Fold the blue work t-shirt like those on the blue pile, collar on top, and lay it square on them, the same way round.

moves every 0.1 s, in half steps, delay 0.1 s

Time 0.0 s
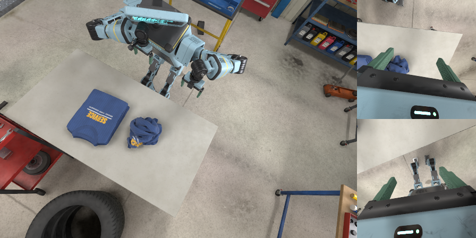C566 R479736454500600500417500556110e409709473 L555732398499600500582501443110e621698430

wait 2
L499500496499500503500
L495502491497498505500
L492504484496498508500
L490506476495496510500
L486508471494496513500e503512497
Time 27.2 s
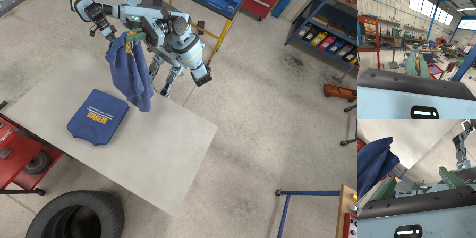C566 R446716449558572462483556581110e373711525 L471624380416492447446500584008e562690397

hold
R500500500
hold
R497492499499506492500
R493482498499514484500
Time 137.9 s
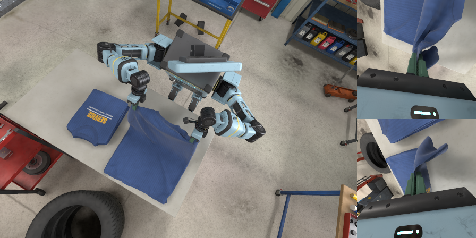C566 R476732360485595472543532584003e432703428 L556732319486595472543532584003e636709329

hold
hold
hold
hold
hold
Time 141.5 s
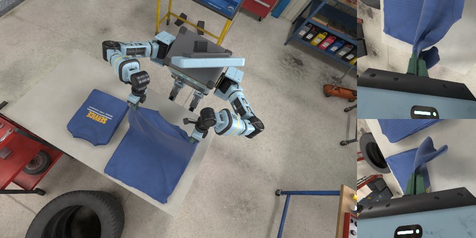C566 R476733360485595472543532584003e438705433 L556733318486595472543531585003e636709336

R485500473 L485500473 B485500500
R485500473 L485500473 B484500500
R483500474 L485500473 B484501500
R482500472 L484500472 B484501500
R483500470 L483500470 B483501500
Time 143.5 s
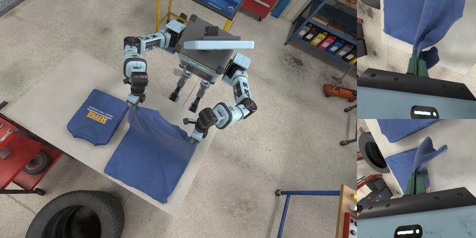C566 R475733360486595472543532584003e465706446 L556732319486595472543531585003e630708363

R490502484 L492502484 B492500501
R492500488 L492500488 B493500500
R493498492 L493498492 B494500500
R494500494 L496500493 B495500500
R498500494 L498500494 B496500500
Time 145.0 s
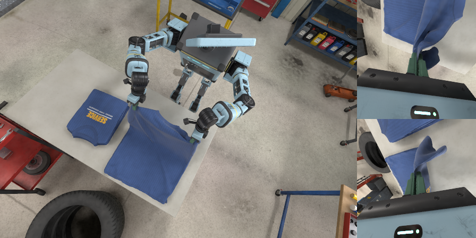C566 R475733360486595471543532584003e471706447 L556732318486595472543531585003e628708368

R513516515509470503500 L510516516503530491500
R511516515509470503500 L508516516503530491500
R511516513509470503500 L508516516503530491500
R511516513511470503500 L508516516505530490500
R511516513511470503500 L510516516505532490500
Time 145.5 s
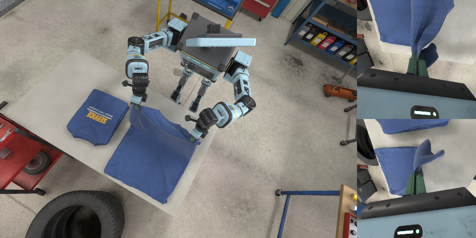C566 R478737363490597476519525595003e469708448 L558736322487597478566525571003e630710368

R511516515509470503500 L509516514503532491500
R511516515509470503500 L507516515503530491500
R511514513509470503500 L508516516503530489500
R511516513511470503500 L508516516503530489500
R511516515511468503500 L510516516503530491500
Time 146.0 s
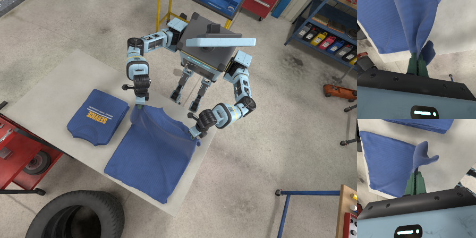C566 R481741367492598483491516598003e469710448 L560741327491598484585516550003e631712367

R513514513509466501500 L509514514502532493500
R511512513505466503500 L507512515503534495500
R511510513504466501500 L506512517503536495500
R509510514506464500500 L506512517503536495500
R509512514506464500500 L507510515501536496500
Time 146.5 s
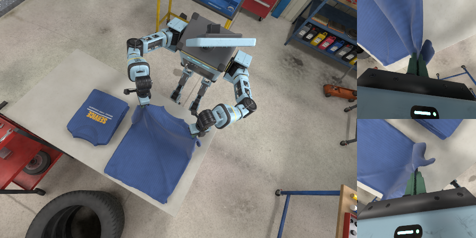C566 R484745370495599488461509592003e468712449 L562745331494599489597509522003e634714366

R511512513504466501500 L507510515501536496500
R511510513504466501500 L507512515503536495500
R511510513505464503500 L506512517503534495500
R511512513507464502500 L507512515502534493500
R509512514506466500500 L507512515502536493500
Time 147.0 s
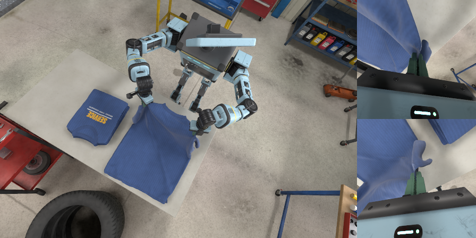C566 R487748374497600492433504574003e466714450 L564748335495600493599504489003e636716366

R509510514504466501500 L507512515503536495500
R509510514504466501500 L507510515501532496500
R507506508504478501500 L505506509501520497500
hold
R500500500 L500500500
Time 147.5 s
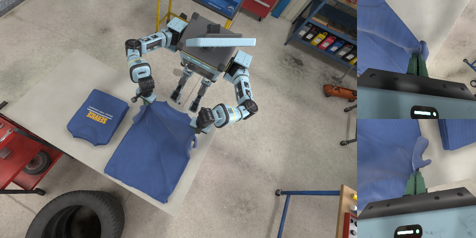C566 R489750377498600495414500552003e465715450 L566750338498600495592500462003e637717366

hold
hold
hold
hold
hold
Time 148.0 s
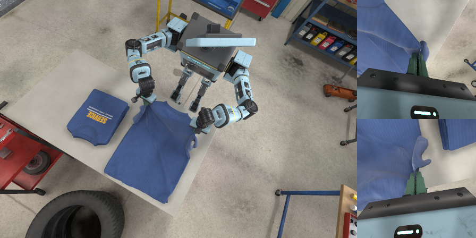C566 R490750377498600496414500552003e465715450 L566750338498600496592500461003e637717366

hold
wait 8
R499500498 L499500498 B499500500
R496500495 L496500495 B497500500
R492500490 L495500491 B495501500
R492500488 L492500488 B492501499
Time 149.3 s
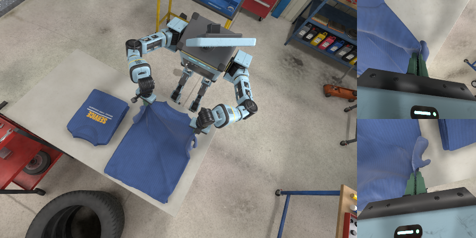C566 R489751377498600496415500552003e466715450 L565750338498600496592500461003e637717366

R492500482 L490500482 B490502499
R489500480 L489500480 B488502499
R486498477 L488498477 B486502500
R485498475 L485500475 B485502499
R483500474498498501500 L484498476 B485502499
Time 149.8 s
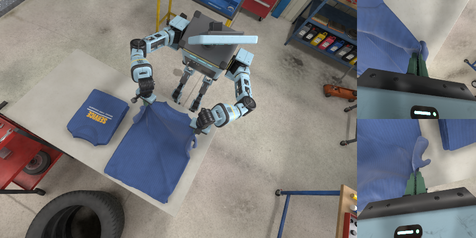C566 R490750377498600496415500552003e474715452 L565750338498600496592501461003e634716373

R483500474 L485500473 B485502499
R483502474 L485500473 B485502499
R485500473500500500500 L485500475 B486502499
R485500475 L488498477 B487502499
R487500479 L489500479 B488502500
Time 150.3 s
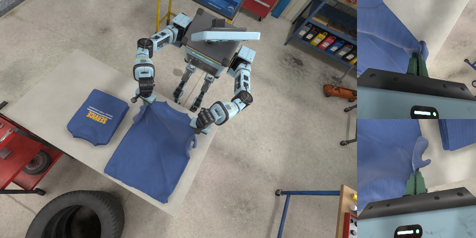C566 R489750377498600496414501552003e482714454 L565750338498600496592501461003e631716379

R488500483 L490502482 B489502500
R491500486 L491500486 B492501500
R494500489 L495500491 B494501499
R496500493 L496500493
hold
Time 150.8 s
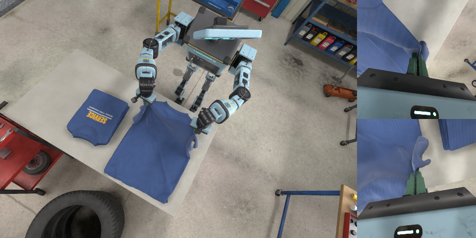C566 R489751377498600495415500552003e490714455 L566750338498600496592501461003e627715385

hold
hold
R500500500
hold
hold
hold
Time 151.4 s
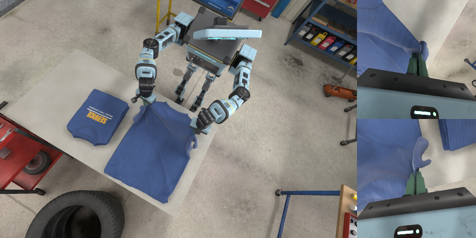C566 R489750377498600495415500552003e491714455 L565750338498600496592501461003e627715385

hold
hold
L500498500
Re498500501 Le503484503
Re500500500 Le504474505
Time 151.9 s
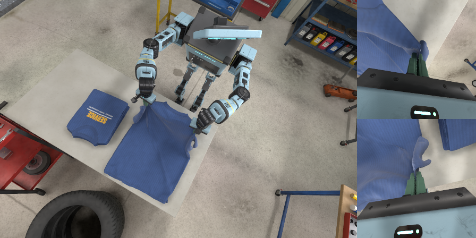C566 R489751377498600495415500552003e491714455 L565750338498600496592501461003e627715385

L500498500e502472506
Le502478506
Le500476506
L500498500e501474508
L500498500e499476509
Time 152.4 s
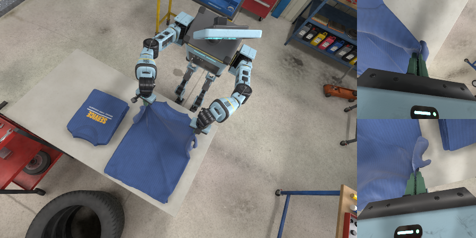C566 R489751377498600495415500552003e491714455 L565750338498600496592500461003e627708386

R500500500498500501500 L498496501498500501500e503476509
R501502502489502506500 L500500500487498506500e538474500
R502502506476506510500 L503502503477496514500
R503504509470508512500 L506504506472494518500
R503504509468508513500 L505502509470492518500
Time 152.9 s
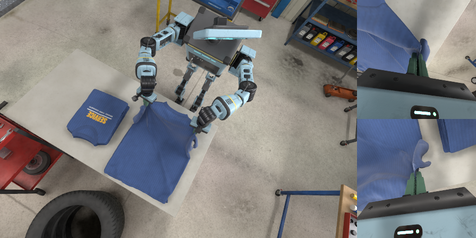C566 R489751377493599487416502554003e485715459 L566751338494599488593501462003e634701387

R503506508468506513500 L505502509471492520500
R503504508468506513500 L504504507471492520500
R504502507468508513500 L504504507470492518500e551482508
R505502509467508513500 L505502509472494518500
R503504509467508513500 L507500508472494518500
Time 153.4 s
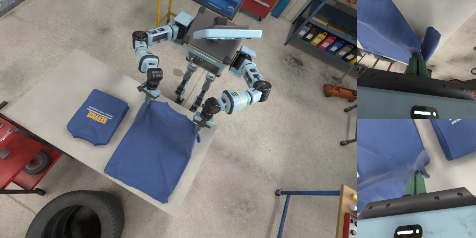C566 R491752379480589460419508558003e472718472 L567752340479589460594508468003e652697387

R503502509468506513500 L507502508470492518500
R504502507470506510500 L507504508473492520500e535516497
R504502507467506509500 L507504508475494521500e535530492
R505504509466506507500 L506504506475494521500
R506504511468506506500 L507504508475494521500
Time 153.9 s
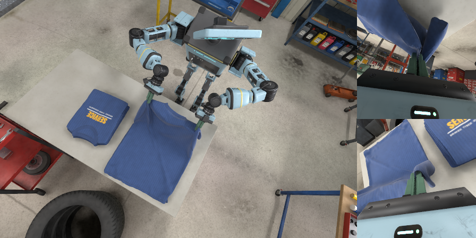C566 R492753382468571437421518559003e466722480 L569753342467571438594518471003e663698387

R503502509468506506500 L507504508476492523500
R505502509466506507500 L507504508474494523500
R505502509466506507500 L507502508473494522500
R506502511468506506500 L508502510475494521500
R503500509474506504500e496514508 L507500508480494517500e504520494
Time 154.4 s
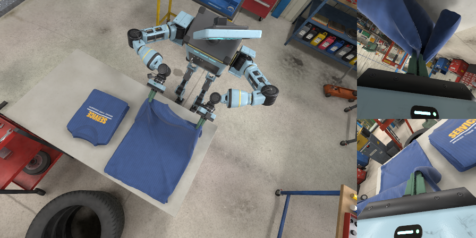C566 R493754384461547421423531556003e463729486 L571754345459547422591530470003e668706386

R502500506484504503500e499498503 L504500505489496510500e501506497
R501500502491502503500 L503500501492498507500
R507502502492500503500e501486497 L499504504494500506500e494496500
R526502496491496499500e511440482 L484506516496502508500e464454506
R534502493491496499500e525392468 L477506520496502508500e432410518
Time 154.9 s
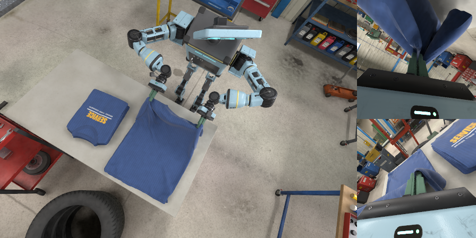C566 R495754386458532415423537552003e463725485 L571754347456532416587537469003e666705385

R509504501492500501500e539368470 L494502508496498506500e421388535
R477498512492506503500e540372487 L518492492495494504500e433394546
R472494511e527420497 L520488489496494501500e461434534
R487498506500504500500 L509496495e485478513
hold
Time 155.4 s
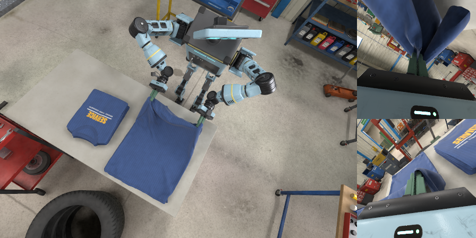C566 R494754387457526414424540551003e470701481 L572753347457527414587539469003e652685393

hold
hold
R500500500
hold
hold
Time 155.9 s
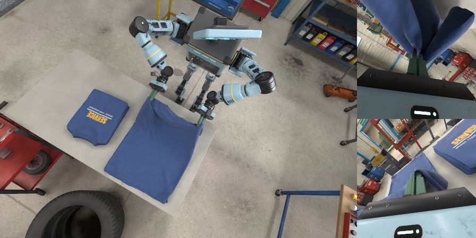C566 R494754387456527414424540551003e471702481 L572754347457527414587539469003e652685393

hold
hold
hold
hold
hold
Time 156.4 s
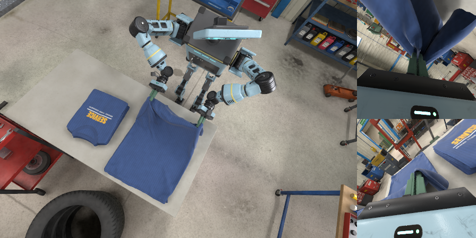C566 R494754387456527414424540551003e471702481 L572754347457527414587539469003e652685393

hold
hold
hold
hold
hold
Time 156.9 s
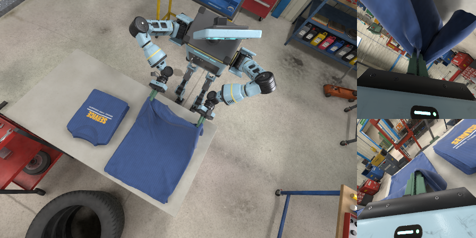C566 R494754387456527414424540551003e471702481 L572754347457527414587539469003e652685393

hold
hold
hold
hold
hold
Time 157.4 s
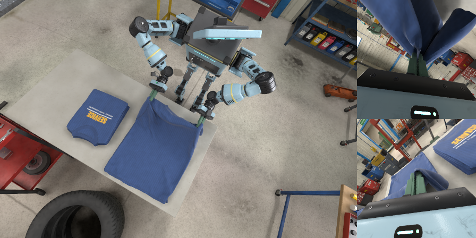C566 R494754387456527414424540551003e471702481 L572754347457527414587539469003e652685393

hold
hold
hold
hold
hold
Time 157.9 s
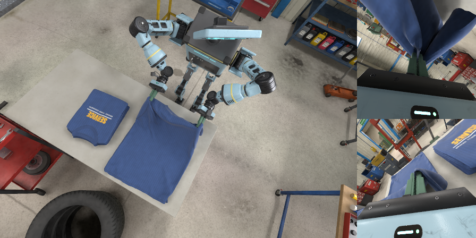C566 R494754387456527414424540551003e471702481 L572754347457527414587539469003e652685393

hold
hold
hold
hold
hold
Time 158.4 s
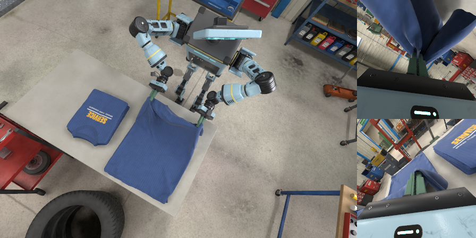C566 R494754387456527414424540551003e471702481 L572754347457527414587539469003e652685393

hold
hold
hold
hold
hold
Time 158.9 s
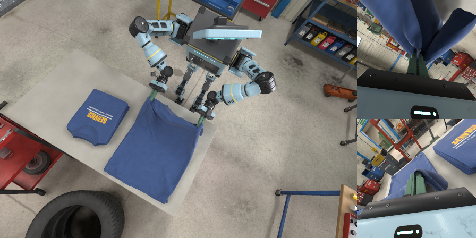C566 R494754387456527414424540551003e471702481 L572754347457527414587539469003e652685393

hold
hold
hold
hold
hold
R501500502499500498500 L503500501501500502500
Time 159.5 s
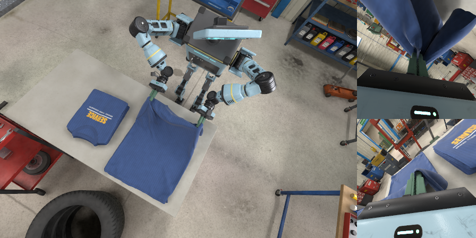C566 R494754387456527414424540551003e471702481 L572754347457527414587539469003e652685393

R503504508500504487500 L506504506510496509500e523514492
R507508515502508476500 L510508511520492516500e540528487
R508508516502512470500 L513510515525490519500e547534484
R508508516502512468500 L513510515527490518500e546536487
R508510516502512468500 L513510515527488518500e542536488
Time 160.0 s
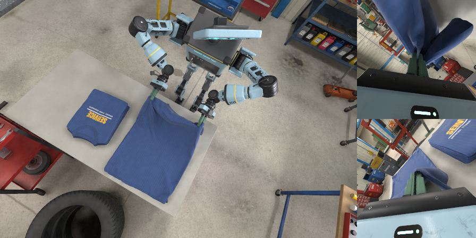C566 R496755390457537418438554557003e469702483 L575755350459537417582554483003e661692390

R508512518502512468500 L512512517527488518500e539540489
R508508518502512468500 L512508517527490518500e542538492
R508510518502512468500 L511510515527490516500e534540493
R508510516501512470500 L511508513524486515500e527534493
R505512515502514474500 L511512513522484516500e521534493
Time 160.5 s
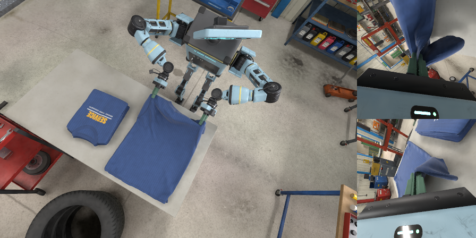C566 R498758394460550423460567563003e467704486 L577758354460549423574567504003e670700388

R505512515502516476500 L511512513522484514500e513526496
R507510515502516476500 L511512513522484514500e512512498
R507510515502516474500 L511510513522484514500
R505512515502516474500 L509512514522484514500
R505514515502516474500 L509514514522484514500
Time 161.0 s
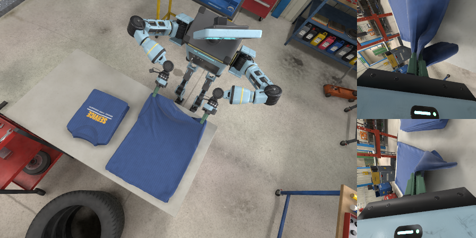C566 R500761399463561430489572569003e465707488 L580762358465561429561572531003e674706387

R507510515501514477500 L508510512519486513500
R505506509502508487500 L506506506513492506500
hold
R500500500500500500500 L500500500
hold
